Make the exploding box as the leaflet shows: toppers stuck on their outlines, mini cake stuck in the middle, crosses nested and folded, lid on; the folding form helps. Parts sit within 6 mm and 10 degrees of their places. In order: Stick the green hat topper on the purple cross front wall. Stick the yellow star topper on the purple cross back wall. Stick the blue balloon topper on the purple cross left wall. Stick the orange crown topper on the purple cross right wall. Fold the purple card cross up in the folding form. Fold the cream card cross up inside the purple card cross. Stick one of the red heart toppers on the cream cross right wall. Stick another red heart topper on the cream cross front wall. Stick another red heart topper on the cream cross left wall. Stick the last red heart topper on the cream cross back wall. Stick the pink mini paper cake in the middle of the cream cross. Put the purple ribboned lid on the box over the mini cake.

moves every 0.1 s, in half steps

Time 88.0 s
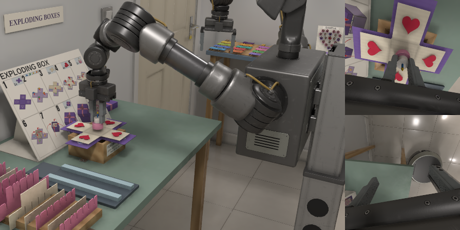C521 R548598689500600500600500490110e609529701 L444637581500600500591500459023e474549528

L500516498
L500520498
L500518500
L502512500
hold
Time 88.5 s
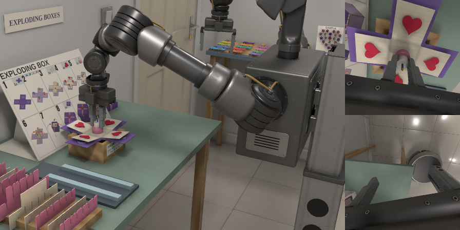C521 R547598689500600500599500490110e609529701 L444640581500600500591500459023e473551528

hold
L500500500
L500488500
L500478500
L500482500
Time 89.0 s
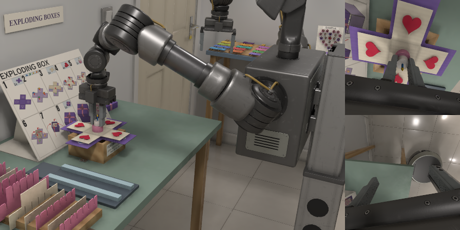C521 R547598689500600500600500490110e609529701 L444638581500600500591500459023e474550528

hold
hold
hold
L500502500
L500506500
L500510500
